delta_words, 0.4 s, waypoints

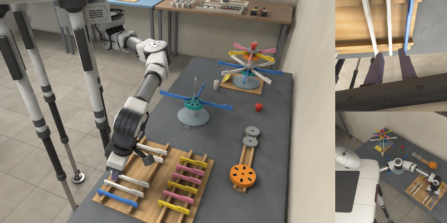R -163 631 507, -27 96 6, -21 0 -98, 28. Base. Camera 1538, 0 61 79, 100 1 0

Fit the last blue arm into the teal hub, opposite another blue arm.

R left 50 down 47 near 23 cw 11 tipright 1 B500500500
